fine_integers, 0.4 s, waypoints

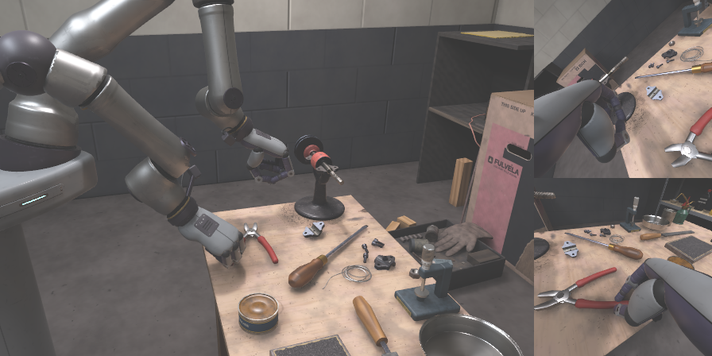R 394 351 16, -14 43 -89, 99 14 -9, 0, tips 16 38 136, 23 57 138, 5 32 79, -11 28 71. L 343 549 98, 1 6 -100, -66 -75 -5, 0, tips 17 -43 112, 23 -54 114, 6 -32 82, -11 -29 72. Camera 970 -212 558, -59 70 -41, 76 64 -1
39385,35077,1561,-18077,-20369,-3281,0,1622,3756,13605,2294,5736,13761,550,3209,7885,-1102,2798,7062,34262,54914,9836,-28849,10799,176,0,1716,-4313,11249,2333,-5411,11385,550,-3243,8163,-1106,-2880,7241

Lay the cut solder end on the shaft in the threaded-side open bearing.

39343,35128,1470,-18104,-20346,-3284,0,3091,6867,12200,2095,2341,11662,550,3205,7861,-1087,2800,7045,35701,56455,11440,-29900,6424,351,0,1773,-4536,11134,2338,-5149,11233,550,-3216,8225,-1092,-2845,7257
